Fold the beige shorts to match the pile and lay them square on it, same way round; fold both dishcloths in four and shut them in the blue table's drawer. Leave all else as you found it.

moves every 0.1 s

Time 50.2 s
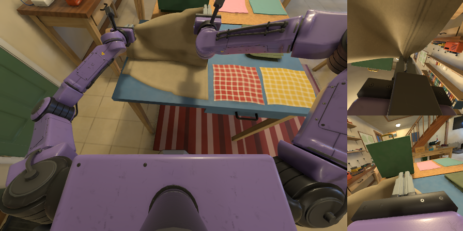C566 R537567406510496599599500490004e589534301 L447592420509524597400500510010e397594298 E500566

R500500500
hold
hold
hold
hold
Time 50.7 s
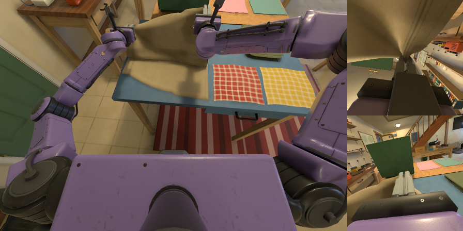C566 R537567406510496599599500490004e589534301 L447592420509524597400500510010e397594298 E500566

hold
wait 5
R500498503 L500498502501500500500
R500496507501500500500 L500496505
R501493513 L501494509502500500500
R502491517502499500500 L501493512
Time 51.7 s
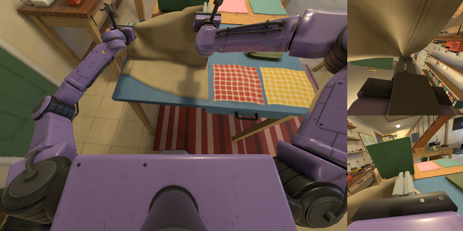C566 R537566409511496599599500489004e588535302 L448591422509523597400500510010e398593299 E500566

R502488520502499499500 L502492515502500500500
R502486522503499499500 L502490517502500500500e513498510
R502485524503500499500 L502489518503500500500
R502486524503500500500 L501489518503500500500
R501487523503500500500 L501490516503500500500
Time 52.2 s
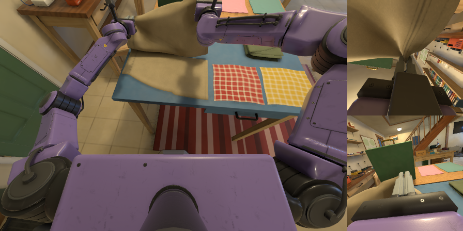C566 R538560419510492599600500490004e585537304 L448587430510520598400499510010e403592303 E500566

R502489521 L501490514503500499500
R501491516502500500500 L501492511
R501492512 L501494509
L500496505
hold
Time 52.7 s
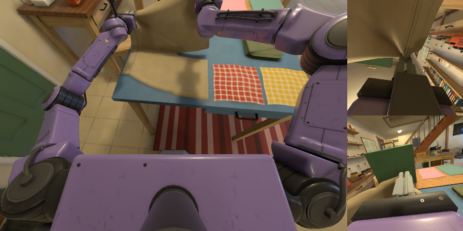C566 R539557425510490599600500490004e582540307 L449584434510518598400500510010e406590306 E500566

hold
R500499500
hold
hold
hold
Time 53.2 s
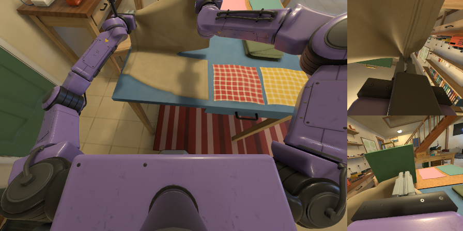C566 R539557425510490599600500490004e582540307 L449584434510517598400500510010e406589306 E500566

hold
hold
hold
hold
hold
